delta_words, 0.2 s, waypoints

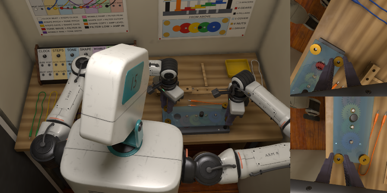R 312 1084 632, 0 100 0, 9 0 100, 27. L 61 1085 693, 0 100 0, -66 0 75, 25. Base. Camera 1178, -2 82 57, 100 3 0

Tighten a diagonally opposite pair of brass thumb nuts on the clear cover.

R right 1 cw 3 open 10 L left 1 near 2 cw 4 open 11
